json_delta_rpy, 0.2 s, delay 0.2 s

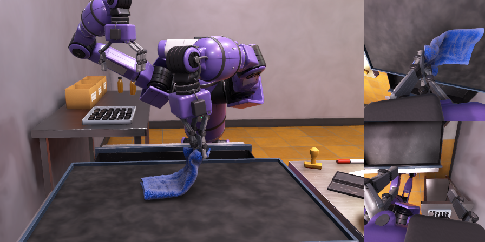R 421 -248 384, 0 0 -100, 0 -100 0, 128. L 730 72 210, -7 15 -99, 55 -82 -16, 0. Camera 1583 181 521, -95 -17 -26, -18 98 0

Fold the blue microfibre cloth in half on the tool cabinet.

{"left": {"position": {"x": -3.4, "y": 12.5, "z": -19.7}, "rotation": {"roll": 4.3, "pitch": 2.7, "yaw": -2.1}}}
